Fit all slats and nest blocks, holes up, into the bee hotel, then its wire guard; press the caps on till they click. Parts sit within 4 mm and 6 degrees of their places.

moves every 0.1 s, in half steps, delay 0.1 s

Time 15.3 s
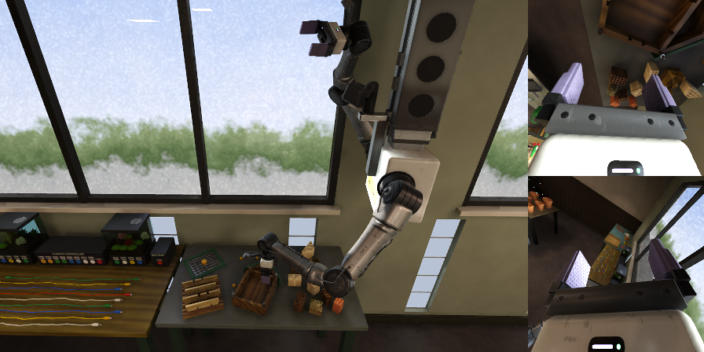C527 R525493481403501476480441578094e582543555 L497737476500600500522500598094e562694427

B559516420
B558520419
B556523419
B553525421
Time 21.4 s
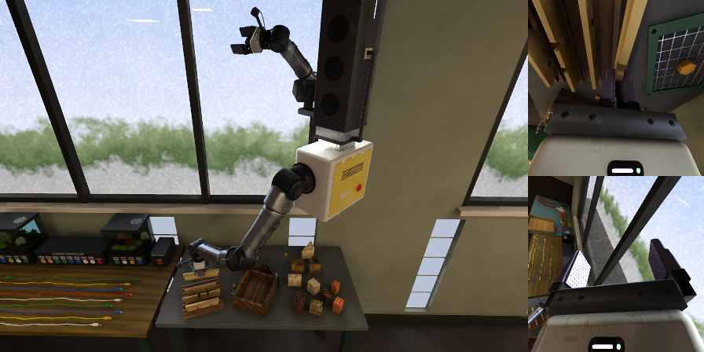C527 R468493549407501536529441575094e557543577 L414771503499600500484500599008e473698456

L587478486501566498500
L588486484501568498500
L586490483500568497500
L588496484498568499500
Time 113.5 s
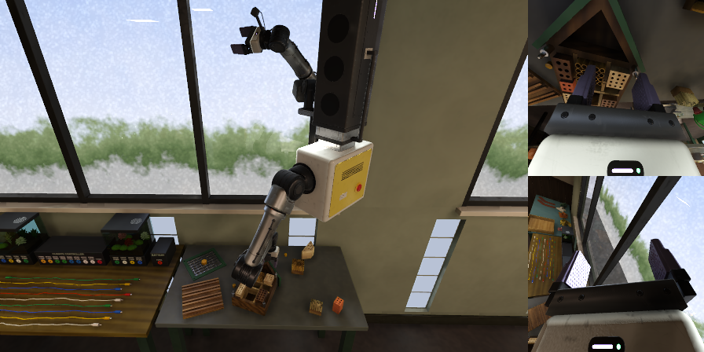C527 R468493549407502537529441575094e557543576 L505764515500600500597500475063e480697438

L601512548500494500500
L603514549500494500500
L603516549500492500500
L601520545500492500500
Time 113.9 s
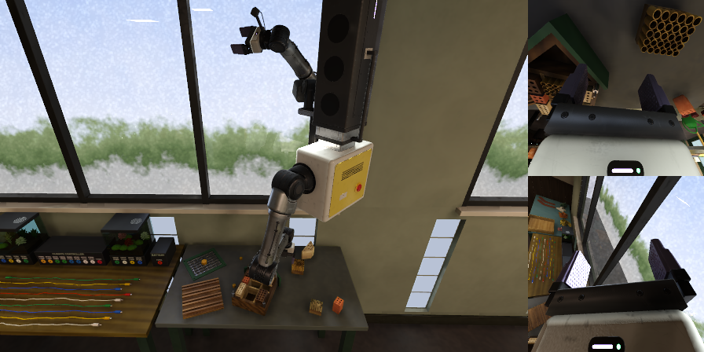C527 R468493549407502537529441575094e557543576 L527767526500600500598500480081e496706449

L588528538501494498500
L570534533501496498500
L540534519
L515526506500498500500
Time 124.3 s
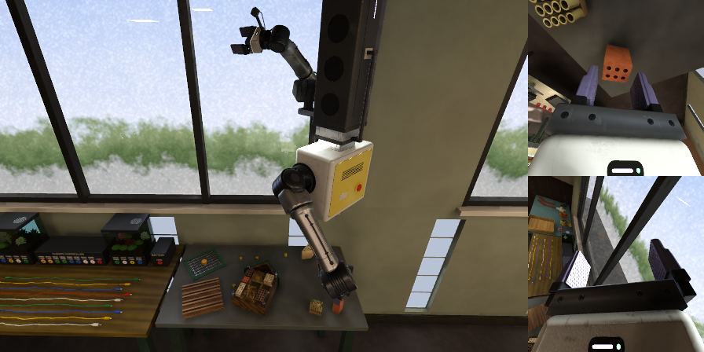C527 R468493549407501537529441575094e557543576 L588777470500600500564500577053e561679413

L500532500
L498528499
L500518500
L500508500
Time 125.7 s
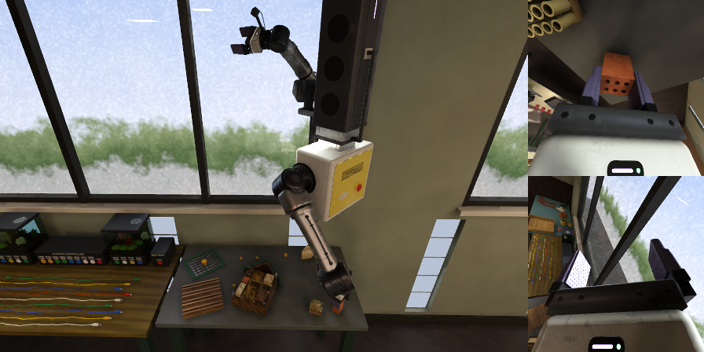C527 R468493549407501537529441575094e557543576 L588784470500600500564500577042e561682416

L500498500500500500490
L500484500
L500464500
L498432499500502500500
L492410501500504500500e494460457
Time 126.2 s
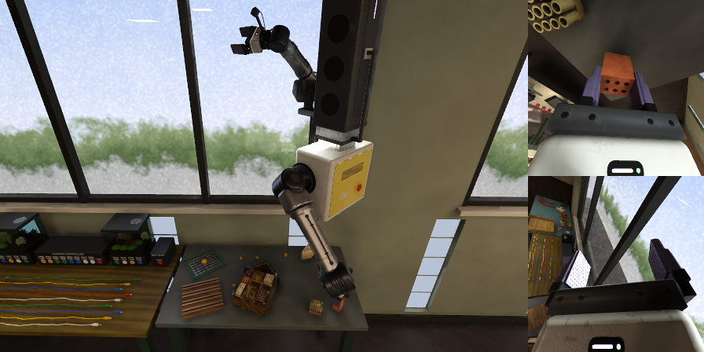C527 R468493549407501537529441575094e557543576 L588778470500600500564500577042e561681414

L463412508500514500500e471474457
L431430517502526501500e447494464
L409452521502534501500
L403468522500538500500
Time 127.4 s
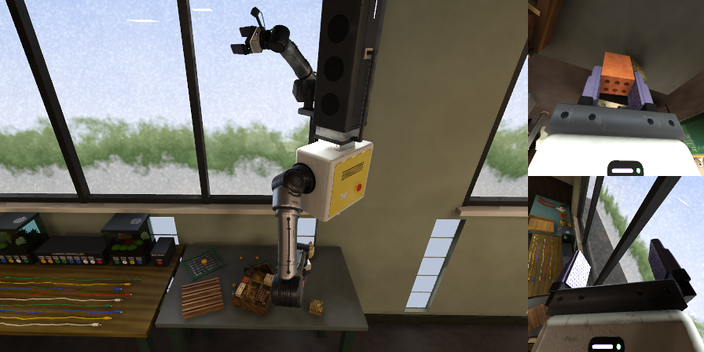C527 R468493549407501537529441575094e557543577 L536756481500600500598500518042e517686406

L400494522502540501500
L400496522502538501500
L402500523500538500500
L403506522500536500500
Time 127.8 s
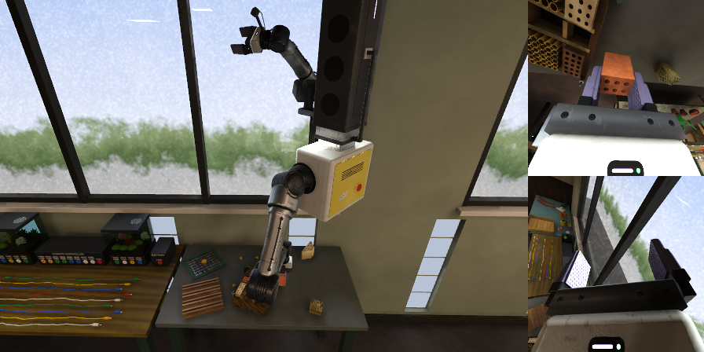C527 R468493549407501537529441575094e557543577 L515755486500600500599500489042e497685410

L414514520500532500500
L432522516500526500500
L461528509500516500500
L486526502
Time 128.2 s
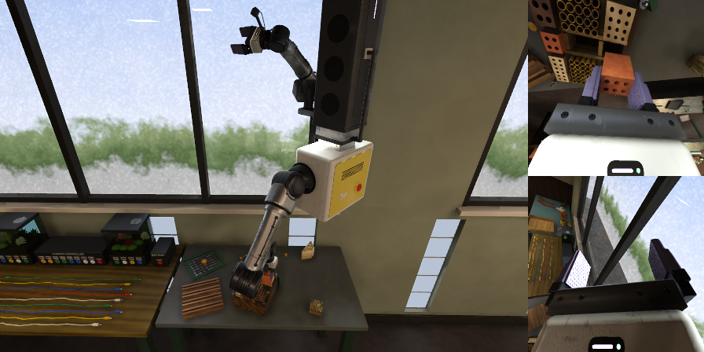C527 R468493549407501537529441575094e557543577 L499759490500600500595500468042e482683415

L500516500
hold
hold
hold
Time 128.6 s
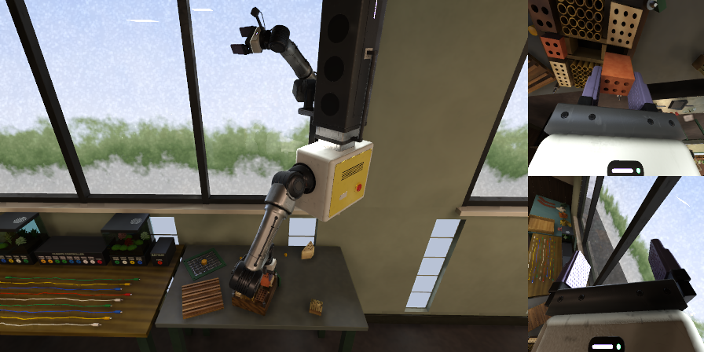C527 R468493549407501537529441575094e557543577 L498762490500600500594500467042e481684416

L501512498
L501526498
L500534500
L500534500
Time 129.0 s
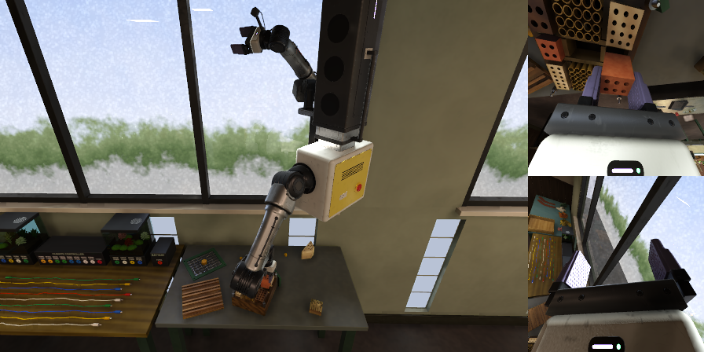C527 R468493549407501537529441575094e557543577 L498765490500600500594500467042e482685417

L500536500
L500538500
L500542500
L499540502
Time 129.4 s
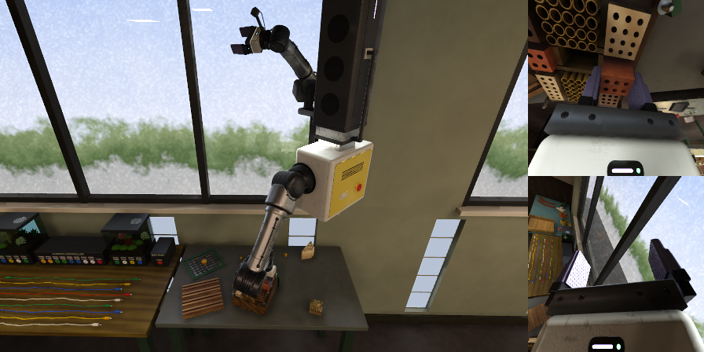C527 R468493549407501537529441575094e557543577 L498773490500600500594500467042e485687419

L500530500
L502520501500500500510
L501510498500500500506
hold
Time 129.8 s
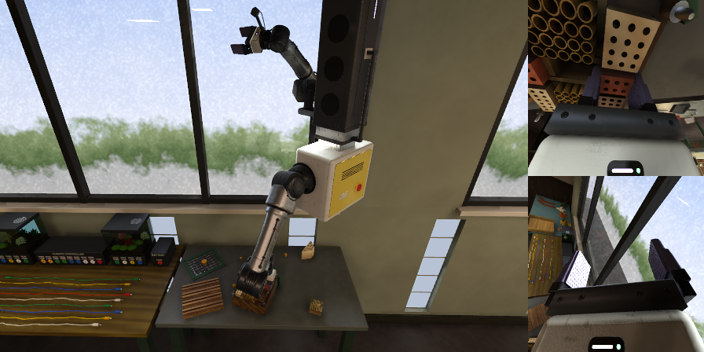C527 R468493549407501537529441575094e557543577 L498780490500600500594500467042e486690421

hold
hold
hold
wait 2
L500484500
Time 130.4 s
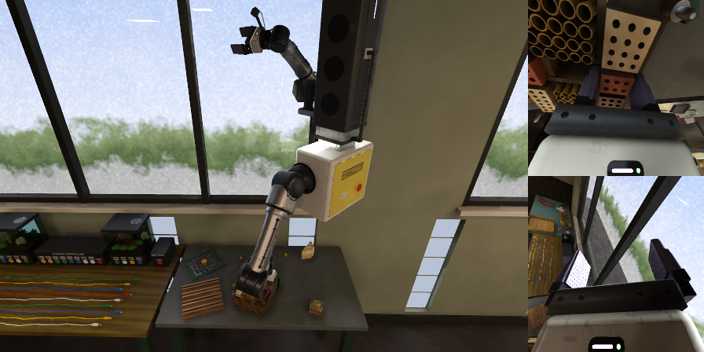C527 R468493549407501537529441575094e557543577 L498780490500600500594500467048e487690421

L500464500
L504436498
L515420496
L547436482
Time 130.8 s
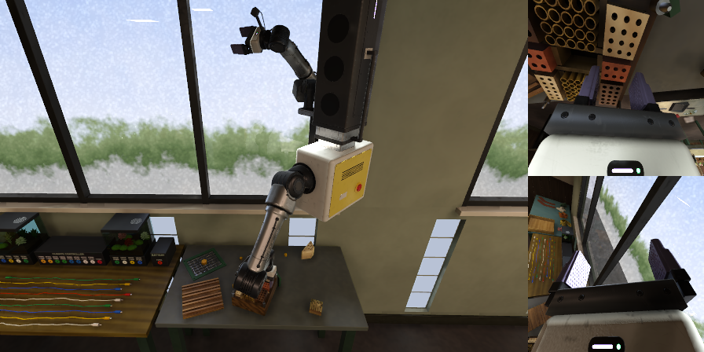C527 R468493549407501537529441575094e557543577 L499770489500600500594500467048e485687419

L581464469500500500521
L604488461
L606500462
L604506464
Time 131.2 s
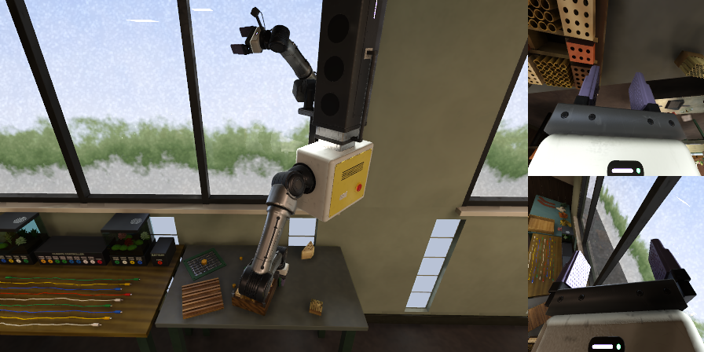C527 R468493549407501536529441575094e557543577 L518763482500600500594500467049e493685411

L606510462
L604512461
L604514461
L603518463500498500500
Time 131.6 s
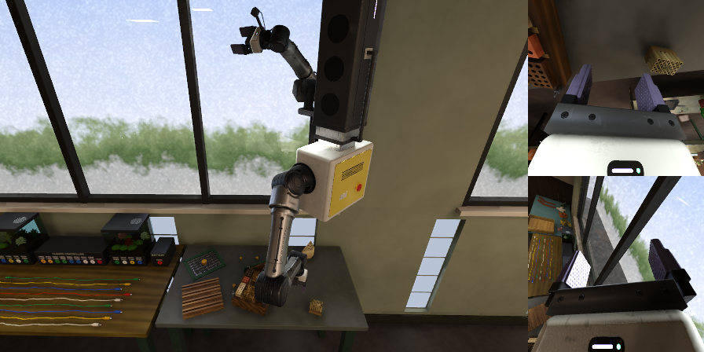C527 R468493549407501536529441575094e557543577 L538765476500600500594500467069e504686408

L599524465
L585532470
L567536474
L538534485
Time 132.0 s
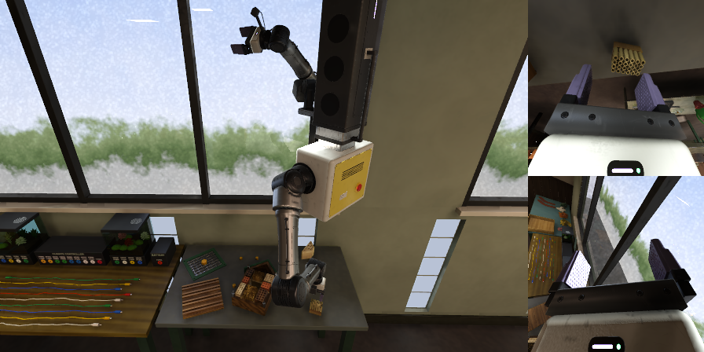C527 R468493549407502536529441575094e557543577 L557771469500600500595500468069e519686407

L513528495
L500516500
hold
hold
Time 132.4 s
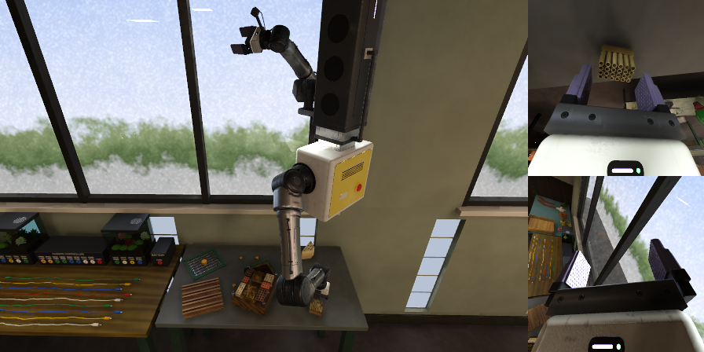C527 R468493549407501537529441575094e557543577 L560776468500600500595500468069e523688408

hold
L500512500
L500522500
L499526502
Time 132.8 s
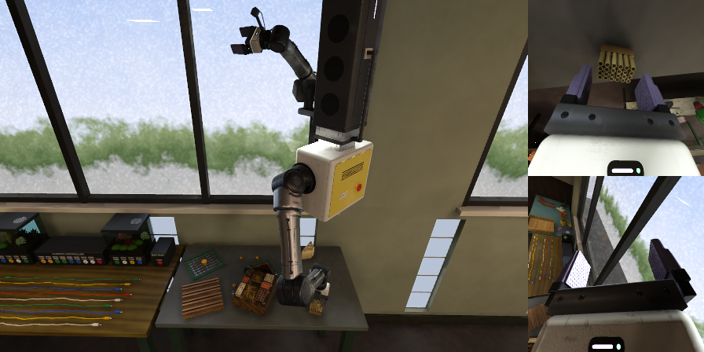C527 R468493549407501537529441575094e557543577 L560777467500600500595500468069e523688408

L500520500
L500512500
hold
hold
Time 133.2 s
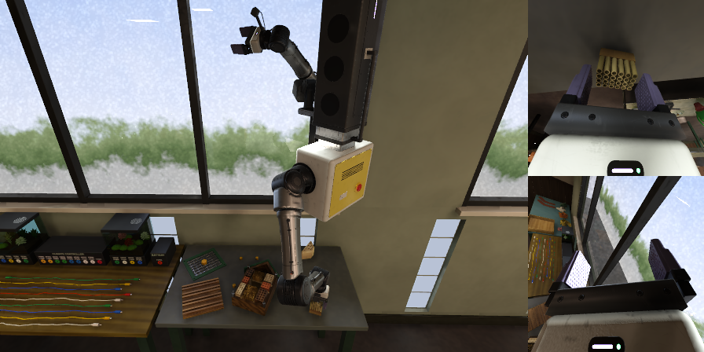C527 R468493549407501537529441575094e557543577 L560781467500600500595500468069e523689410

L500500500500500500460
L500500500500500500460
L500500500500500500460
hold
L500500500500500500460
L500500500500500500490
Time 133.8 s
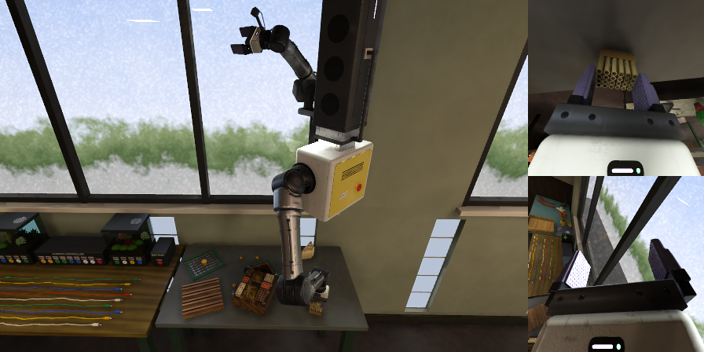C527 R468493549407501537529441575094e557543577 L560781467500600500595500468058e523689410

L500496500500500500490
L500482500500500500490
L500462500
L497432500e483480476
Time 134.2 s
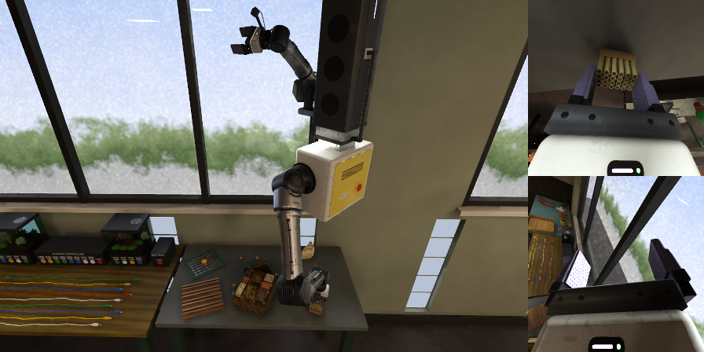C527 R468493549407501537529441575094e557543577 L560778468500600500595500468058e523689410

L488408503
L455412515
L423432529
L402454538
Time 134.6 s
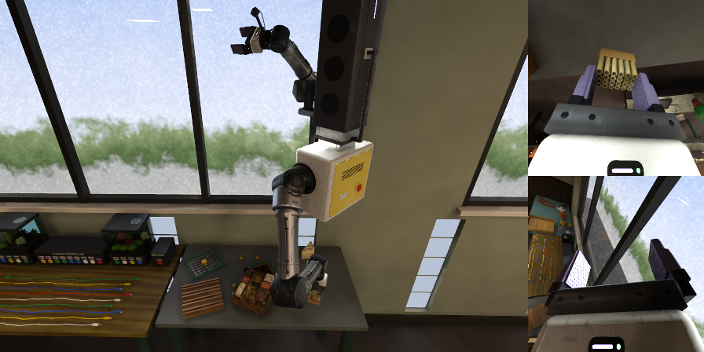C527 R468493549407501537529441575094e557543576 L555761469500600500595500468057e518684404

L393468539
L390478540
L389484541
L392488541500502500500
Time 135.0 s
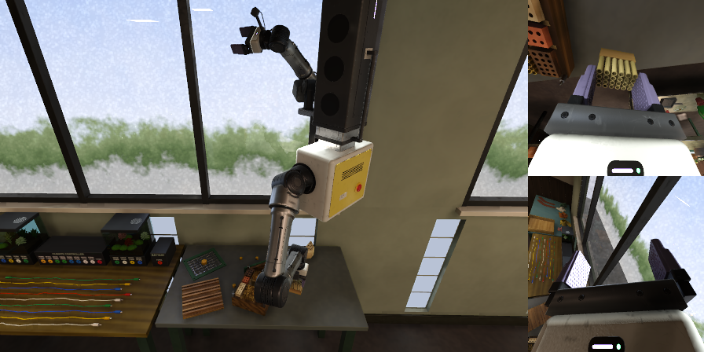C527 R468493549407501537529441575094e557543576 L532755477500600500595500468057e504683405

L392490541
L390492540
L390494540
L390498540
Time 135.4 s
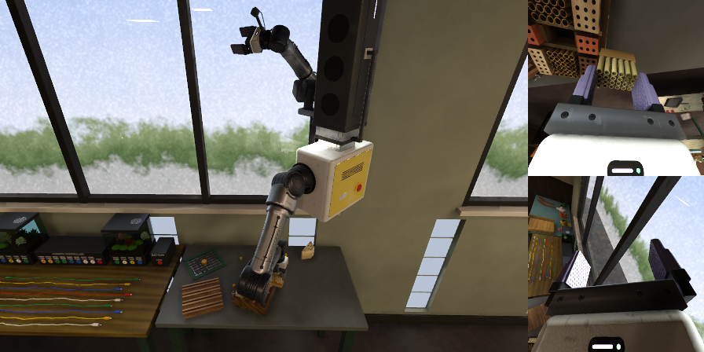C527 R468493549407501537529441575094e557543576 L509753486500600500594500467057e489682410

L393502539
L404512535
L420522529
L453526518
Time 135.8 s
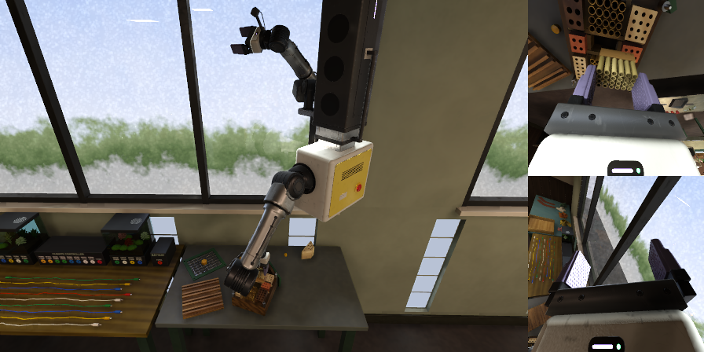C527 R468493549407501537529441575094e557543576 L488754493500600500594500467057e477681416

L483526507
L500518500
hold
hold
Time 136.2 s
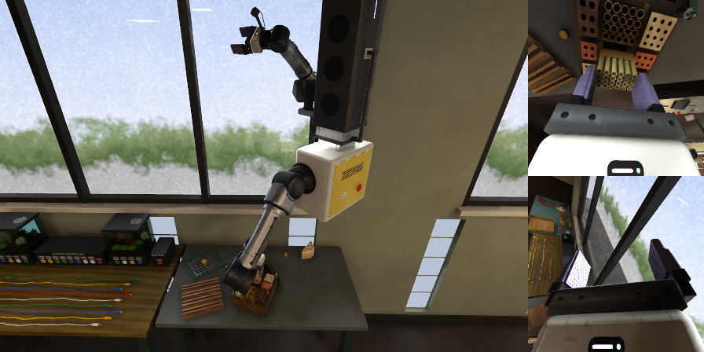C527 R468493549407501537529441575094e557543576 L484759495500600500594500467057e476683419

hold
L498512499
L498526499
L500534500
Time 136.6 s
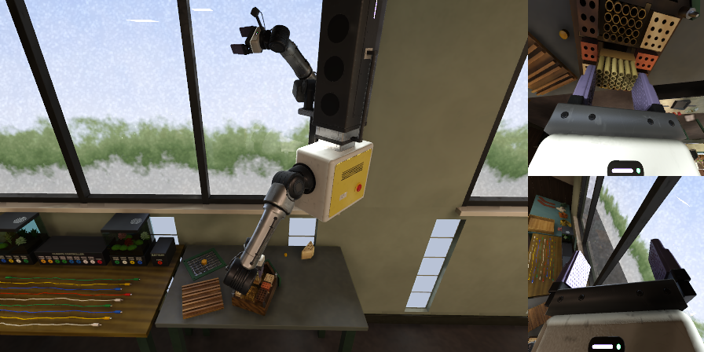C527 R468493549407501537529441575094e557543576 L484761495500600500594500467057e476683419

L500534500
L500534500
L500536500
L500538500
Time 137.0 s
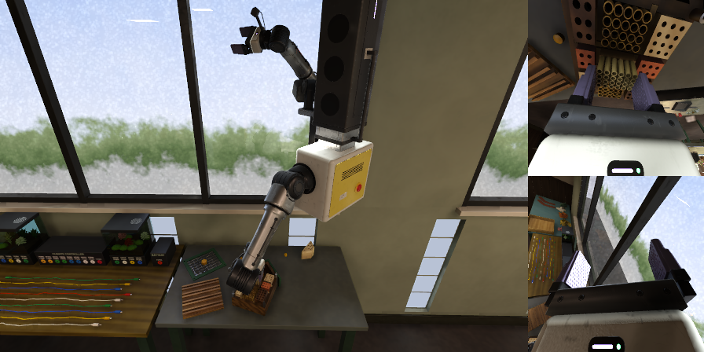C527 R468493549407501537529441575094e557543576 L484768495500600500594500467057e478686421

L500538500
L501530498
L502518501500500500510
L500508500500500500506
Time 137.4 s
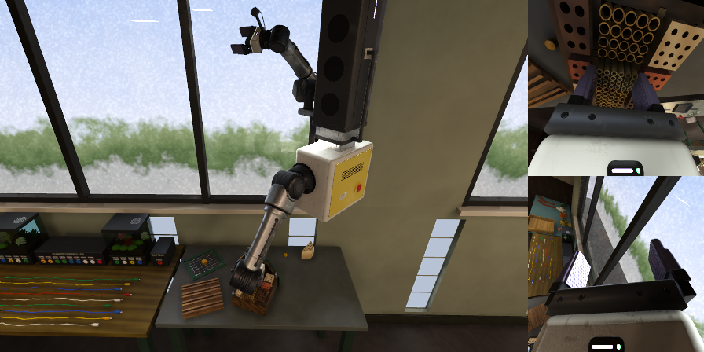C527 R468493549407501537529441575094e557543576 L484775495500600500594500467057e480689423

hold
hold
hold
hold
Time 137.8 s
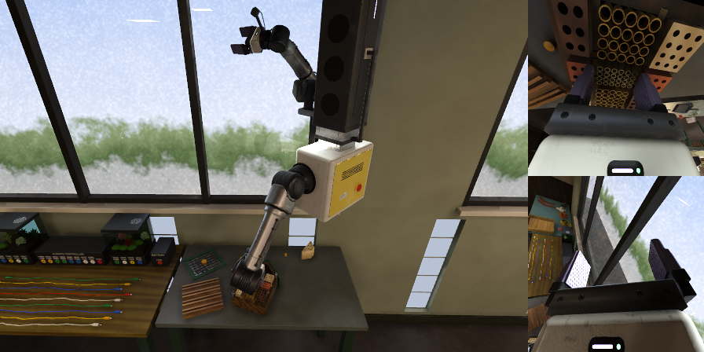C527 R468493549407501537529441575094e557543576 L484776495500600500594500467063e481689424

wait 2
L500488500
L500474500
L498458499
L500450500
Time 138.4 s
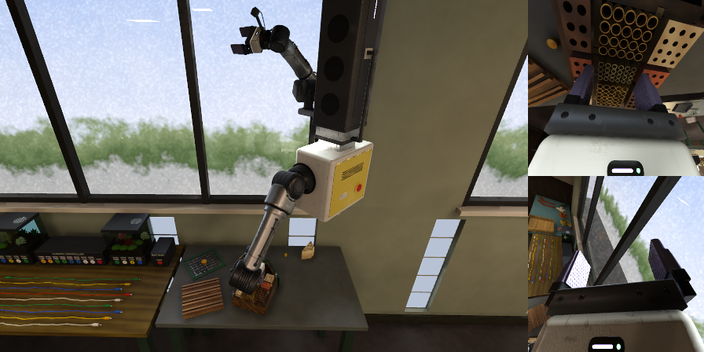C527 R468493549407501537529441575094e557543576 L484772495500600500594500467063e480688423

L500458500
L500472500
L500486500
hold
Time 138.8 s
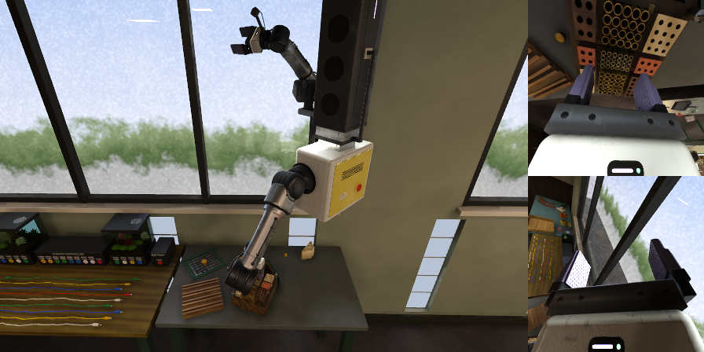C527 R468493549407501537529441575094e557543576 L484764495500600500594500467063e477685420

hold
hold
B497497496
B490489484
B479477467
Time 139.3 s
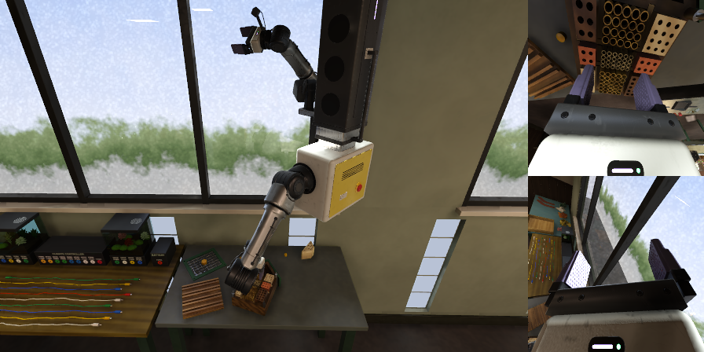C527 R469493550407501537529441575094e557543576 L484764495500600500594500466063e477684420

B470466452
B465458442
B465455438
B468456441
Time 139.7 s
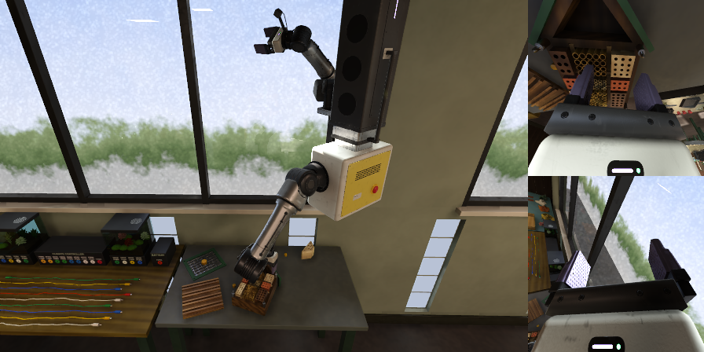C527 R496493564414501550540441570094e583543578 L504764508500600500588500453063e484684433

B475461450
B484472465
B493486482
hold
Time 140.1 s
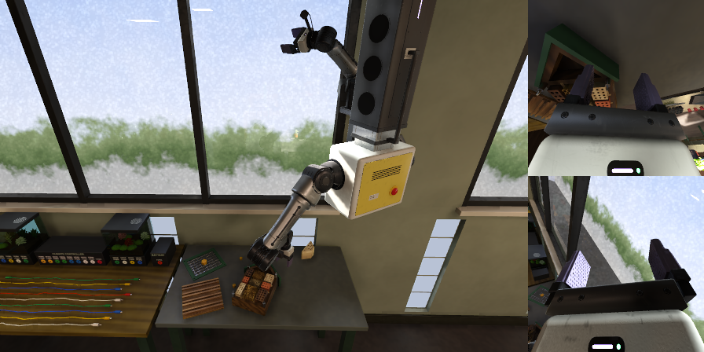C527 R522493575421501561548441564094e614543577 L523764519500600500581500442063e495684448

hold
hold
hold
hold
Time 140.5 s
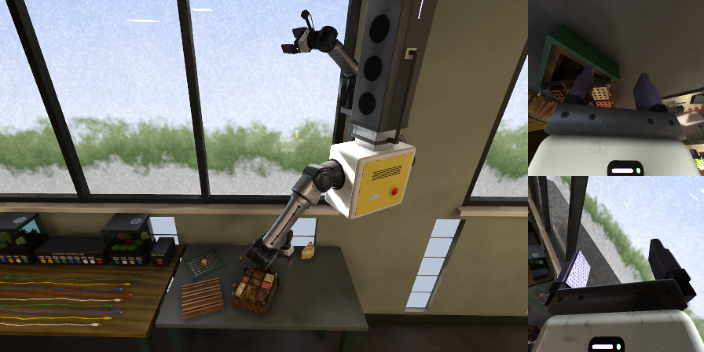C527 R522493576421501561549441564094e615543577 L522764519500600500581500442063e495684449

hold
L510500510500500500495
L523502524
L542504545
L557506561
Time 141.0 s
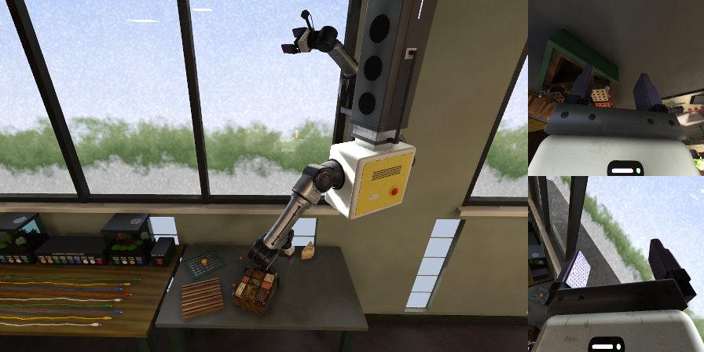C527 R522493576421501561549441564094e615543577 L525764522500600500581500442061e498689453

L568506573
L571506576500498500500
L573506577
L573508577
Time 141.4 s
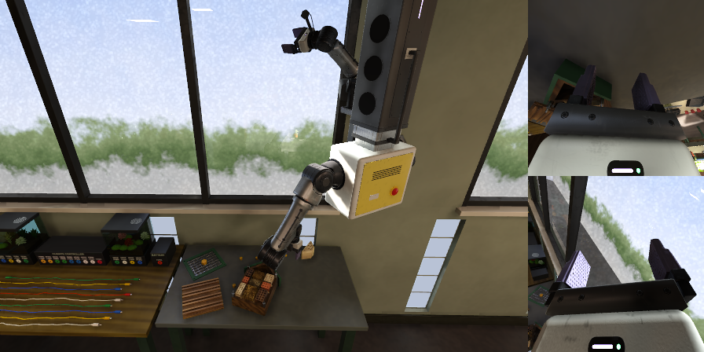C527 R522493576421501561549441564094e615543577 L537765535500600500581500442058e507698462

L571510576
L571510576
L571514576
L569518572
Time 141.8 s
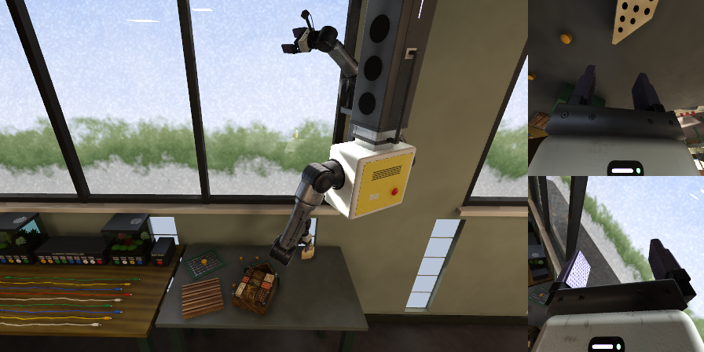C527 R522493576421502561549441564094e615543577 L552767552500600500582500442058e519706478

L557526561500498500500
L545530547
L524530525
L509524509
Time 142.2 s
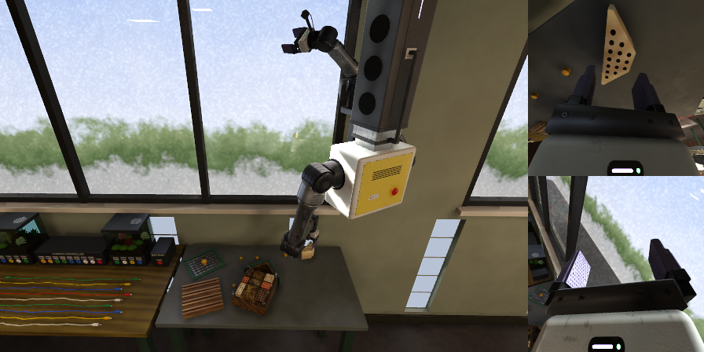C527 R522493576421501561549441564094e615543577 L565773565500600500582500443058e531710492

L500514500
hold
hold
hold
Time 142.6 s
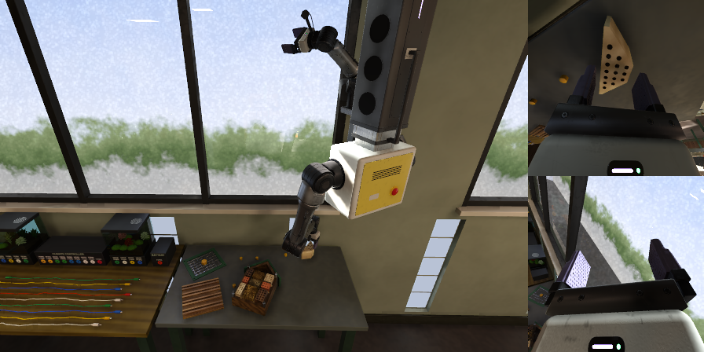C527 R522493576421501561549441564094e615543577 L566776566500600500582500443058e533710494

hold
hold
L498500499
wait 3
L499510502
L499520502
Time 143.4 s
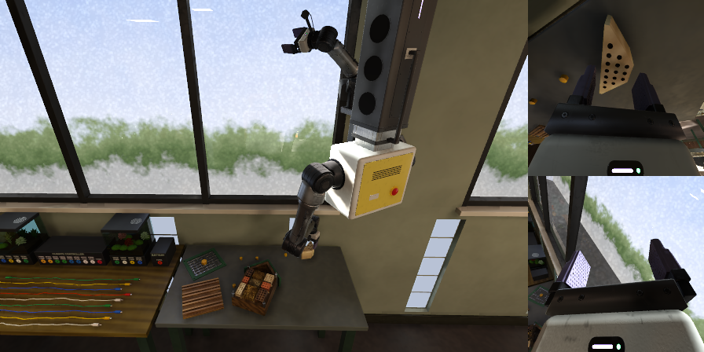C527 R522493576421501561549441564094e615543577 L566776566500600500582500443058e532710494

L500528500
L500530500
L500526500
L502518501500500500460
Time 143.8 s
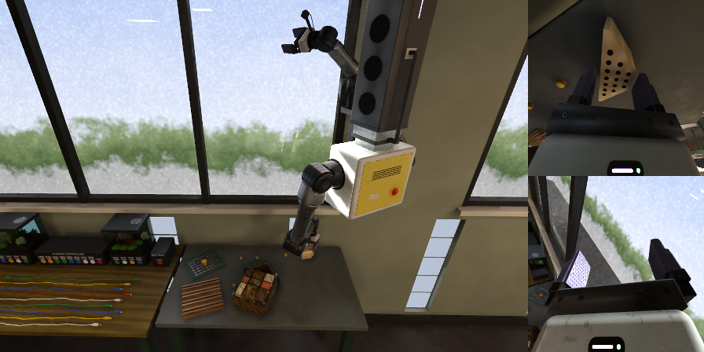C527 R522493576421501561549441564094e615543577 L565781566500600500582500443058e534710495

L502510501500500500460
L500502500500500500460
hold
L498500499500500500460
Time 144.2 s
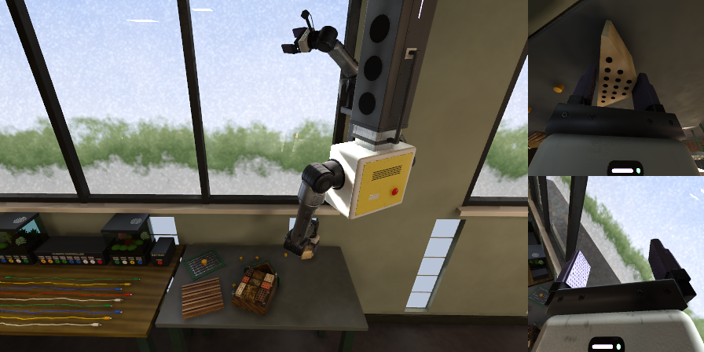C527 R522493576421501561549441564094e615543577 L566784566500600500582500443053e534710496

L500500500500500500490
L500498500500500500490
L500484500500500500490
L500464500
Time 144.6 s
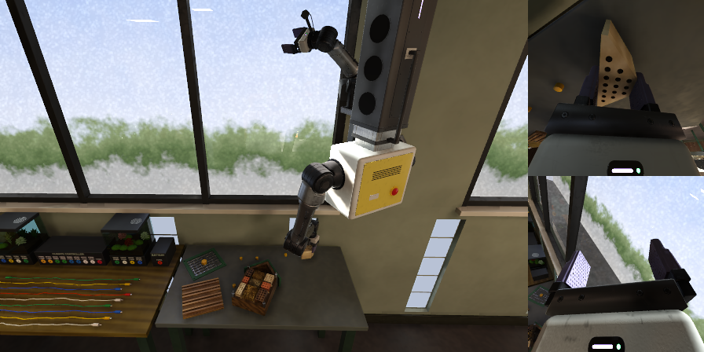C527 R522493576421501561549441564094e615543577 L566783566500600500582500443047e534710495

L497432500500498500500
L491410496500494500500
L465412480500476500500
L439430461500456500500
